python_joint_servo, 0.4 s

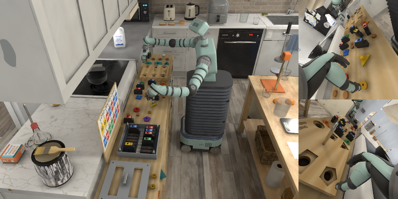R joints 74 44 -37 61 124 -99 -23, 625 -180 946, 0 0 -100, 20 98 0, 60, tips 13 3 104, 17 75 105, 4 76 105. L joints 31 74 5 66 139 -115 -30, 475 532 947, 0 0 -100, -53 85 0, 60, tips 13 -3 104, 17 -75 105, 3 -75 105. Torso joints 207. Base. Camera 253 1963 2012, 13 -80 -58, -99 -13 -4
right.servo_j([1.290, 0.763, -0.640, 1.072, 2.167, -1.721, -0.402])
right.gripper.move(0.060)
right.move_thumb(0.013, 0.003, 0.104)
right.move_index(0.017, 0.075, 0.105)
right.move_middle(0.004, 0.076, 0.105)
left.servo_j([0.542, 1.290, 0.083, 1.150, 2.430, -1.999, -0.521])
left.gripper.move(0.060)
left.move_thumb(0.013, -0.003, 0.104)
left.move_index(0.017, -0.075, 0.105)
left.move_middle(0.003, -0.075, 0.105)
torso.move(0.207)
base.move(0.000, 0.000, 0.000)

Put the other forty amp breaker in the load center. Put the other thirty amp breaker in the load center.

right.servo_j([1.290, 0.764, -0.640, 1.074, 2.166, -1.721, -0.401])
right.move_index(0.017, 0.076, 0.105)
left.servo_j([0.541, 1.291, 0.084, 1.150, 2.430, -1.999, -0.522])
left.gripper.move(0.061)
left.move_thumb(0.012, -0.002, 0.104)
base.move(0.001, -0.111, 0.000)
